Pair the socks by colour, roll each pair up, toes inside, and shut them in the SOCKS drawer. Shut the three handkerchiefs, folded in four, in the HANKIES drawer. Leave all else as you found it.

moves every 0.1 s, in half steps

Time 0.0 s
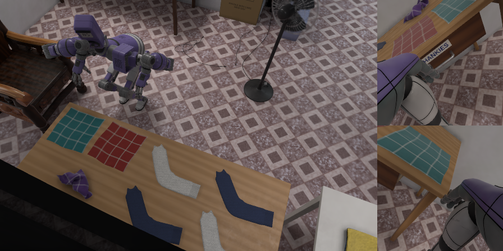C559 R333823538500600500457500410096t515488623i521606624m504606625r487607622e276802580 L430835524500600500543500590096t515512623i521394624m504394625r487393622e470839588

hold
R500498500 L500498500
R500492500e500492502 L500494500e500498496
R500486502e500484506 L500486502e502494494
R500480502e500476508 L500478502e500488494
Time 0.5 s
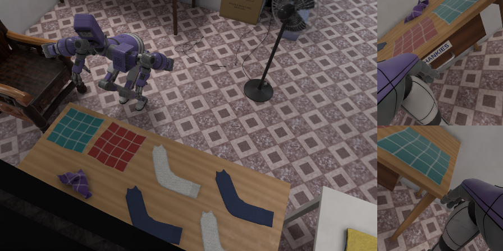C559 R333822538500600500457500410096t515488623i521606624m504606625r487607622e276800580 L430833524500600500543500590096t515512623i521394624m504394625r487393622e470838588

R500474502e502472508 L500474500e500480492
R502466500e502464510 L500468500e502472496
R502462500e502458512 L502462502e502466498
R500456500e502452516 L500456502e502458500
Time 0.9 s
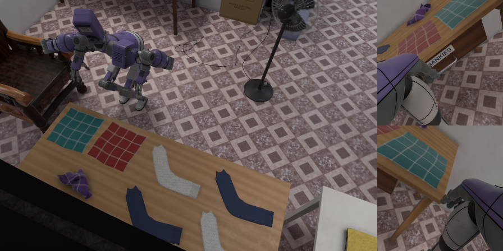C559 R333814539500600500457500410096t515488623i521606624m504606625r487607622e276792582 L431826524500600500543500590096t515512623i521394624m504394625r487393622e470832586

R500450502e504450516 L500450500e500456494
R500448502498500500500e506452514 L500448500498500500500e500458490
R500450500e504452514 L500450500e500456494
R500458500e502454512 L500458500e502456502
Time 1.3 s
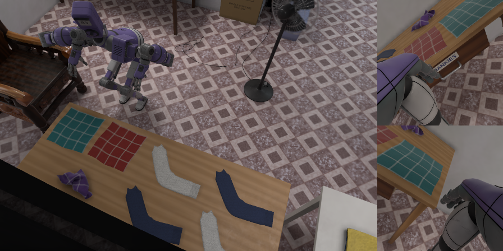C559 R333803539500600499457499410096t515488623i521606624m504606625r487607622e277781586 L431815524500600499543501590096t515512623i521394624m504394625r487393622e470823585

R500458500e504454512 L500458500e504454504
R500458500e504454512 L500458500e502456504
R500456500e504454512 L500456500e502454502
R500460500e504454512 L500460500e502456504
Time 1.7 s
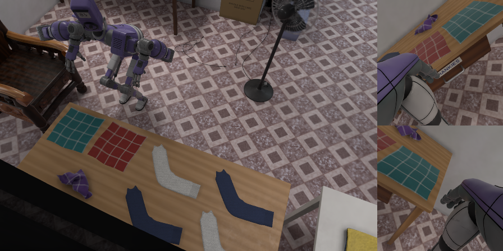C559 R333793539500600499457499410096t515488623i521606624m504606625r487607622e278771589 L431805524500600499543501590096t515512623i521394624m504394625r487393622e471812585

R500460500e502456512 L500460500e502456504
R498458500e504456510 L500458500e502456502
R500454500e504454512 L500456500e502454500
R500464500e504460510 L500464500e502460504
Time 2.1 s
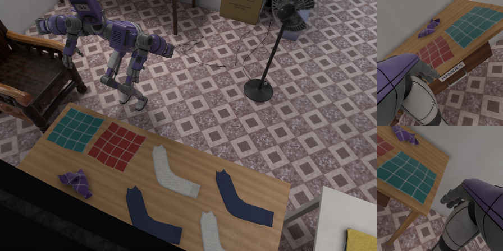C559 R333784539500600499457499410096t515488623i521606624m504606625r487607622e279761591 L431796524500600499543501590096t515512623i521394624m504394625r487393622e471802586

R500466500e504464508 L500464500e502462502
R500466498e504466506 L500466500e500466500
R500464500e504462508 L500464500e500464500
R500466500e502462508 L500466498e502464502
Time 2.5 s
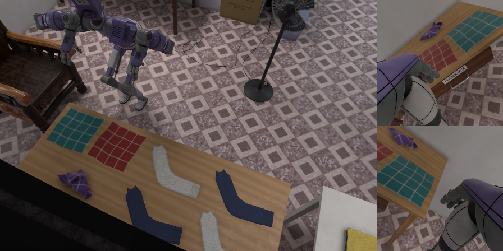C559 R333776539500600499457499410096t515488623i521606624m504606625r487607622e280753593 L431788524500600499543501590096t515512623i521394624m504394625r487393622e472794586

R500462500e504462508 L500462500e500462500
R500464498e504462506 L498462500e500462500
R500460500e504460506 L500460500e500460500
R500458500e504458508 L500460498e500458502
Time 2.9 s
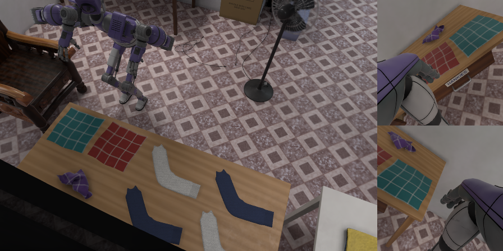C559 R333768539500600499457499410096t515488623i521606624m504606625r487607622e280744595 L431780524500600499543501590096t515512623i521394624m504394625r487393622e472786586

R500462500e504460508 L500462500e500460500
R500462500e504462506 L500462500e500462498
R498462500e504464506 L500462500e500462498
R500466500e504466506 L500466500e500466498
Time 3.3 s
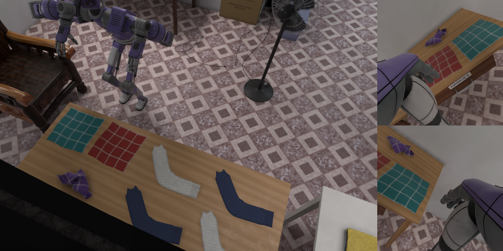C559 R333759539500600499457499410096t515488623i521606624m504606625r487607622e281736596 L431771524500600499543501590096t515512623i521394624m504394625r487393622e472777586

R500470500e502468504 L500470500e500470500
R500464500e504462504 L500464500e500464500
R500458500e504458506 L500458500e500458500
R500458500e504456506 L500456500e500456500
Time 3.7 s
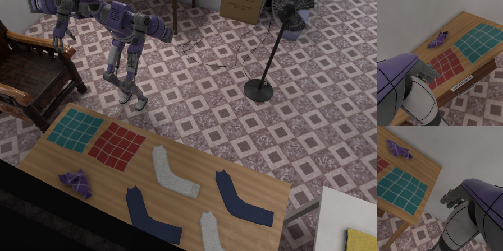C559 R333751539500600499457499410096t515488623i521606624m504606625r487607622e282728597 L431763524500600499543501590096t515512623i521394624m504394625r487393622e472769586

R500456500e504456506 L500456500e500456500
R500452500e506452508 L500454500e500454500
R500456500e506454508 L500456500e500456502
R500460500e504458508 L500458500e500458502
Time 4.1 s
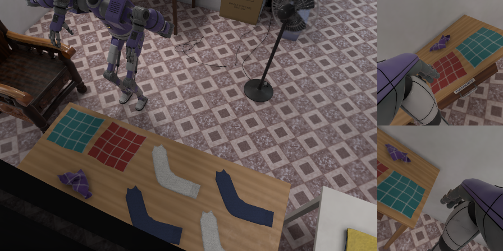C559 R333742539500600499457499410096t515488623i521606624m504606625r487607622e283718599 L431753524500600499543501590096t515512623i521394624m504394625r487393622e472759586

R500462500e504460508 L500462500e502460502
R500466500e504462508 L500466500e502464504
R500464500e504462508 L500464500e502464504
R500462500e504462508 L500464500e502462502
